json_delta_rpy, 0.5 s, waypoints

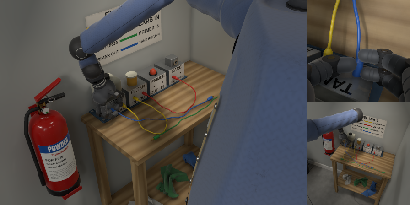R 708 -589 45, -13 -28 -95, 28 91 -30, 3, tips 0 -15 158, 15 8 160, -15 13 160. Base. Camera 64 424 919, 34 -75 -57, -92 -39 -4

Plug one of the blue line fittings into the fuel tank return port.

{"arm": {"position": {"x": 0.6, "y": 1.0, "z": -0.1}, "rotation": {"roll": 0.0, "pitch": -0.1, "yaw": -0.3}, "grip": 0.00, "thumb": {"thumb_x": 0.0, "thumb_y": 16.2, "thumb_z": -10.4}, "index": {"index_x": 0.0, "index_y": -15.8, "index_z": -8.8}, "middle": {"middle_x": 0.0, "middle_y": -14.5, "middle_z": -7.9}}, "base": {"forward": 0.1, "left": -0.1, "turn_left": 0.0}}
